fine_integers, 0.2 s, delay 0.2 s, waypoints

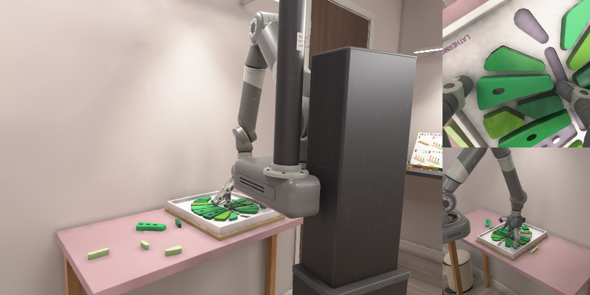R 436 -34 902, -16 3 -99, 27 96 -1, 106, tips 0 -67 176, 30 127 155, 0 62 178, -30 125 157. Base. Camera -535 515 1259, 91 -41 -12, -41 -91 1
43642,-3409,90226,-4119,-29512,-148,10639,0,-6721,17553,3034,12673,15505,0,6249,17784,-3034,12514,15656,0,0,0

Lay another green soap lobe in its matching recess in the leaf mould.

43629,-3309,92216,-4195,-29452,-349,8946,0,-5621,17553,3034,12473,15705,0,4949,17784,-3034,12414,15656,2,4,-3
